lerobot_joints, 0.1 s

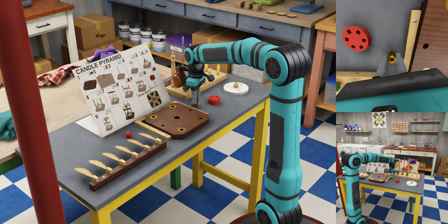R joints 17 0 109 0 71 -32, 616 -171 34, 0 1 -100, -26 97 1, 22. Base. Camera -463 1129 904, 61 -63 -48, -73 -68 -3
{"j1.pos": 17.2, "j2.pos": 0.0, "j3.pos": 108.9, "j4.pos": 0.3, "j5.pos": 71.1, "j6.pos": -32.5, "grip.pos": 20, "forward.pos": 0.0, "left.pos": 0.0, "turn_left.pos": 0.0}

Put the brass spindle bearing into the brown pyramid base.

{"j1.pos": 17.2, "j2.pos": -0.5, "j3.pos": 106.7, "j4.pos": 0.3, "j5.pos": 73.9, "j6.pos": -32.0, "grip.pos": 0, "forward.pos": -0.2, "left.pos": -0.1, "turn_left.pos": 0.0}
